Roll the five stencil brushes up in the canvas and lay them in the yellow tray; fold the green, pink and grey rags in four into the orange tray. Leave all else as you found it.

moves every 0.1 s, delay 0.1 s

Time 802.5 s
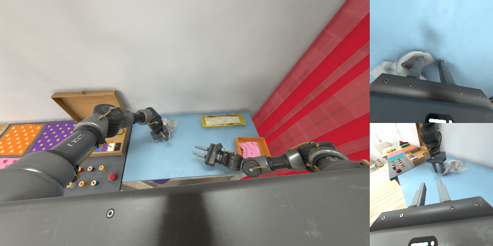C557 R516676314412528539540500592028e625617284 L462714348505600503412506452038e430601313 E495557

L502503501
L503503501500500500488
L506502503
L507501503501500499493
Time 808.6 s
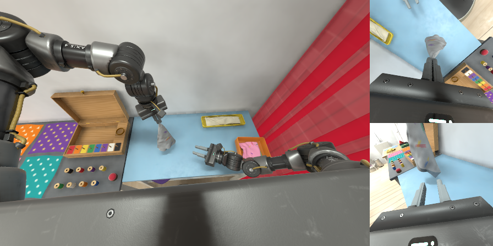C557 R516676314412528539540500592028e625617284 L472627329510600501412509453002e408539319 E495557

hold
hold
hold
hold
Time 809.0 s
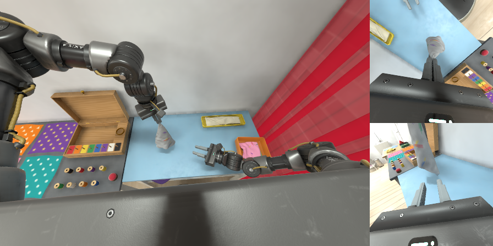C557 R516676314412528539540500592028e625617284 L472627329511599501413510453002e408539319 E495557

hold
hold
hold
hold
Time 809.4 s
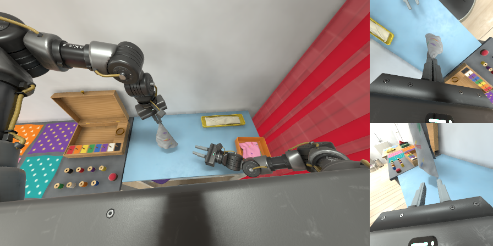C557 R516676314412528539540500592028e625617284 L472627329511599501413510453002e408539319 E495557

L500500500
hold
hold
hold
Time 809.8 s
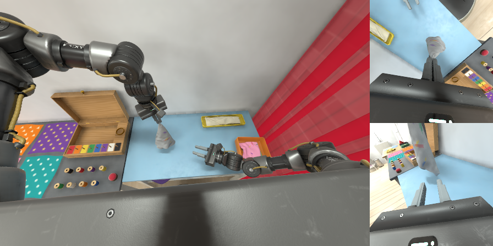C557 R516676314412528539540500592028e625617284 L472627329511599501413510453002e408539319 E495557

hold
hold
hold
hold
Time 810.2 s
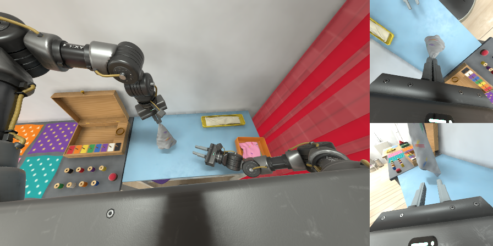C557 R516676314412528539540500592028e625617284 L472627329511599501413510453002e408539319 E495557

hold
hold
hold
hold
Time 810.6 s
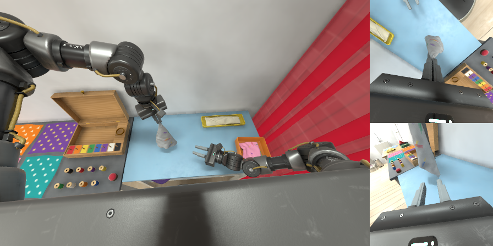C557 R516676314412528539540500592028e625617284 L472627329511599501413510453002e408539319 E495557

hold
hold
hold
hold
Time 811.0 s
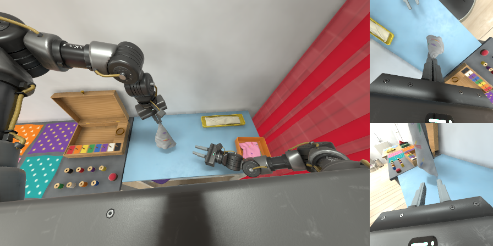C557 R516676314412528539540500592028e625617284 L472627329511599501413510453002e408539319 E495557

hold
hold
hold
hold
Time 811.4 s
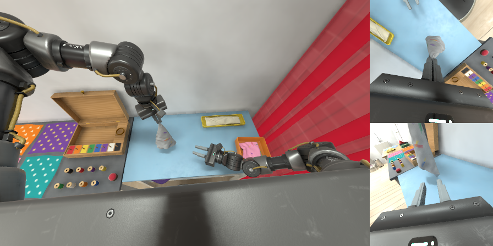C557 R516676314412528539540500592028e625617284 L472627329511599501413510453002e408539319 E495557

hold
hold
hold
hold
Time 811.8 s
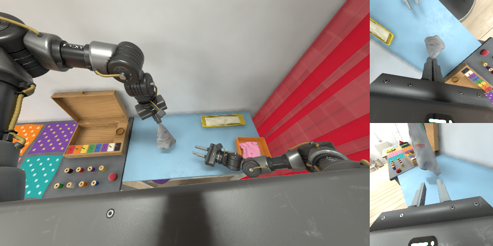C557 R516676314412528539540500592028e625617284 L472627329511599501413510453002e408539319 E495557

hold
hold
hold
hold
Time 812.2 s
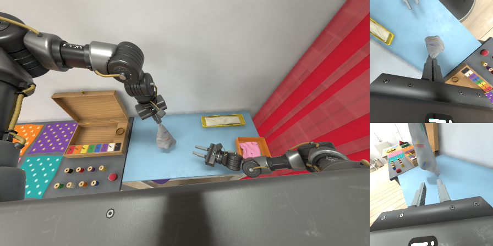C557 R516676314412528539540500592028e625617284 L472627329511599501413510453002e408539319 E495557

hold
hold
hold
hold
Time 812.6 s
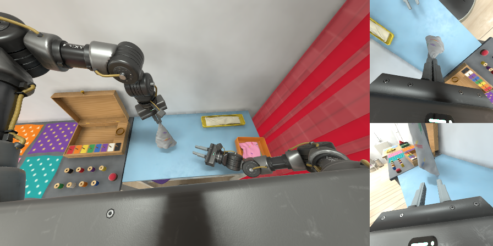C557 R516676314412528539540500592028e625617284 L472627329511599501413510453002e408539319 E495557

hold
hold
hold
hold
hold
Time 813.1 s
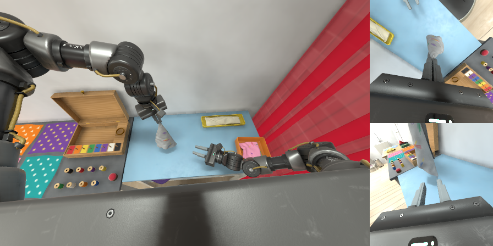C557 R516676314412528539540500592028e625617284 L472627329511599501413510453002e408539319 E495557

hold
L500500500500501500500
R499500500
L500500499500502500500
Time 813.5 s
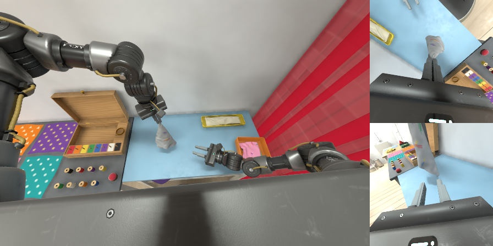C557 R516676314412528539540500592028e625617284 L472627329511599501412510453002e408539319 E495557

R499500501 L500500498500503500500
R498500501500499500500 L500500498500505500500
R497500501 L500500498501505500500
R497501501 L500500498501506500500
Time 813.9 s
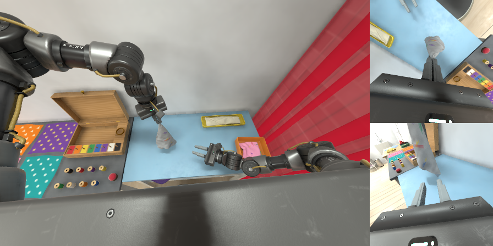C557 R515676314412528538539500592028e625617284 L472627328511599501410510458002e408539319 E495557

R496501502500499500500 L500500497501507500500
R495501502 L500499497500508500500
R495501502501499501500 L500499497501508500500
R494501503 L500500497501508500500
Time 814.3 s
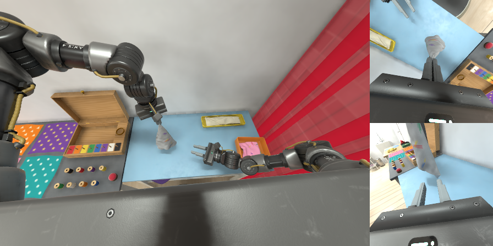C557 R514677315411527537538500592028e624617285 L472627327511599501406510467002e408539319 E495557

R493501503500499501500 L500500497501508500500
R492501504500498500500 L500500497501508500500
R492501504500498500500 L500500497501509500500
R491501504500498501500 L500500497501509501500
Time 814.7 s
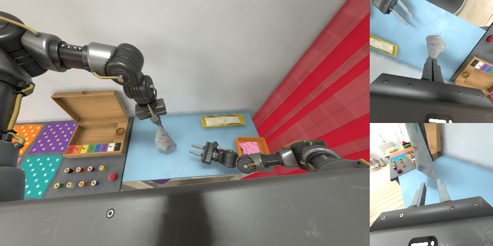C557 R511677316410526535536500593028e621618286 L472627326511599501403511479002e408539319 E495557

R490502504 L500500497500508501500
R490502505501498501500 L500500497500508500500
R490502505501498501500 L500500497501508500500
R489501505500498501500 L500500497501508500500
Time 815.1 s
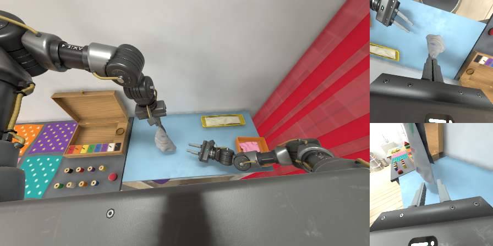C557 R507678318409525533534500594028e618620288 L472627325510599501401510491002e408538319 E495557

R489501504500498501500 L500500497501508500500
R491502504 L500499497501508500500
R491502504500498501500 L501499497501508500500
R491502505 L501500497501509500500
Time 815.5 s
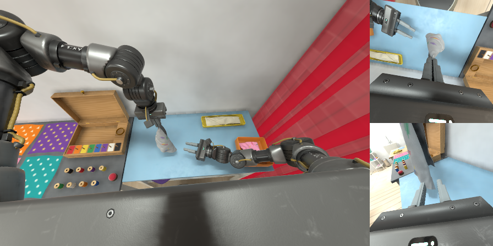C557 R502679320408523531532500595028e614621290 L473627323510599501401510503002e408538319 E495557

R491501504501498500500 L500500497501509500500
R492501503501498500500 L500500497501508500500
R493501503 L500500497501508500500e501495499
R494501503500499501500 L500500497501508500500
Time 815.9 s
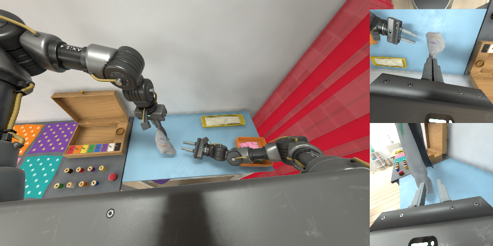C557 R499680322407522528529499596028e611622292 L473627322510599501402510515002e408538319 E495557

R494501503 L501499497501508500500
R495501502500499501500 L500499497500508500500
R495501501 L500500497500508500500
R497501502 L500500498501507500500
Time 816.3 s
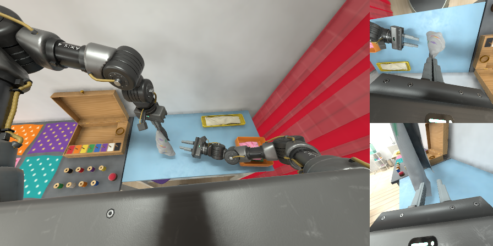C557 R496680323406521527528500596028e608623293 L473626321510599501404510527002e409536318 E495557

R498500502e496498504 L500500498501506500500
R498500501500499500500 L500500498500504500500
L500500498500503500500
L500500499500503500500
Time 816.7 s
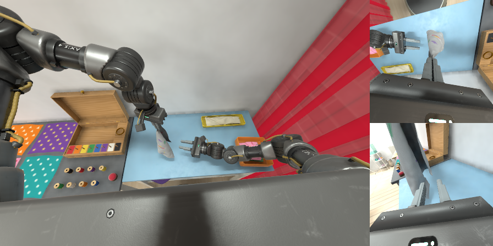C557 R495680323406521526527500596028e607623294 L473626320511599501407510534002e409536318 E495557

R499500500
hold
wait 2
R499500500
R497500501
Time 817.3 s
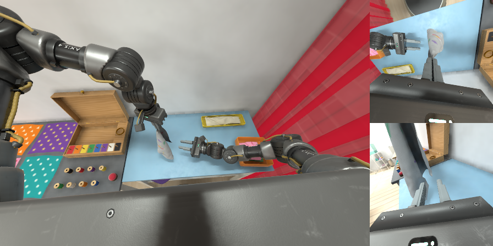C557 R495680323406521526527500596028e606623295 L473626320511599501407510537002e409536318 E495557

R494501502
R490502503
R487503504
R484503505500500501500
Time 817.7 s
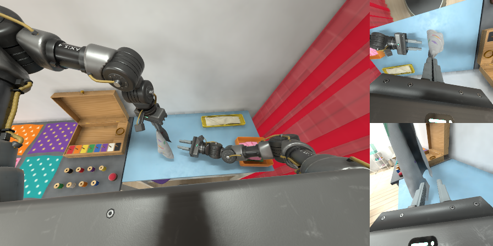C557 R492681324406521526527500596028e604624295 L473626320511599501407510536002e409536318 E495557

R482503505
R482503505
R483503506
R483503505501500500500
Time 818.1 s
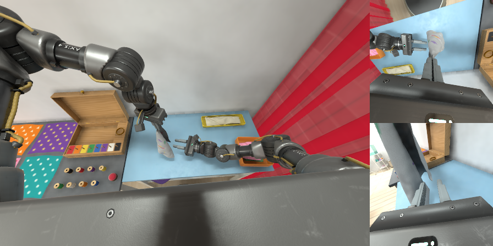C557 R485682326406520526527500596028e598626296 L473626320511599501407510536002e409536318 E495557

R485503504
R488503503
R492501502 L500500499
R496501502
